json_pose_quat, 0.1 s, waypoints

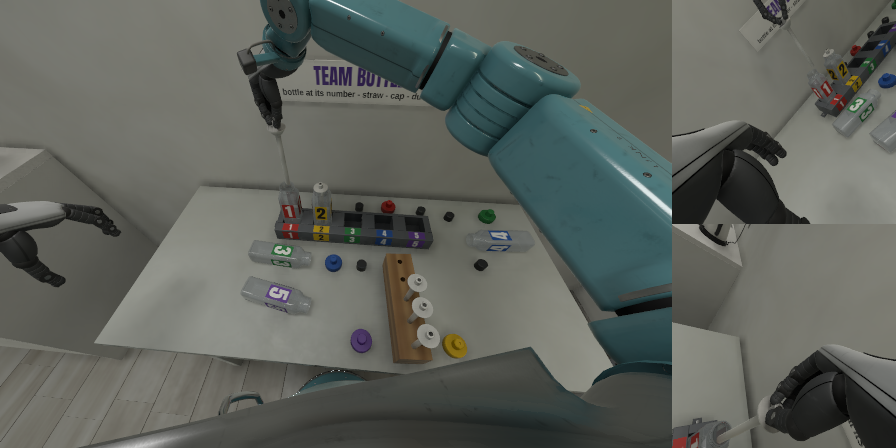R 610 34 386, 3 1 -100, 86 51 3, 4, tips 16 37 124, 21 57 125, 4 56 126. L 397 373 293, 0 0 -100, -90 43 0, 85, tips 15 3 124, 21 -97 125, 4 -97 125. Base. Camera 127 -13 622, 61 -11 -78, -18 -98 0
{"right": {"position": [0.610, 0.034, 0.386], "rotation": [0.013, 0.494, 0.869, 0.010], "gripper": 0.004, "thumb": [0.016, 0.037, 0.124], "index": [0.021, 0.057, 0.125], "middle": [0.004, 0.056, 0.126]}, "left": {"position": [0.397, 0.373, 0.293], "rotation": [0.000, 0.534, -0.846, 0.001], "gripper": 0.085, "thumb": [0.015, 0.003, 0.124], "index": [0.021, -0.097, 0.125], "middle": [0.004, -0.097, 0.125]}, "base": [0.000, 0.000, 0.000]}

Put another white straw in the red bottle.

{"right": {"position": [0.626, 0.045, 0.380], "rotation": [0.017, 0.497, 0.868, 0.014], "gripper": 0.000, "thumb": [0.015, 0.047, 0.121], "index": [0.021, 0.050, 0.122], "middle": [0.004, 0.051, 0.123]}, "left": {"position": [0.398, 0.373, 0.293], "rotation": [0.000, 0.534, -0.846, 0.002], "thumb": [0.015, 0.003, 0.125]}}
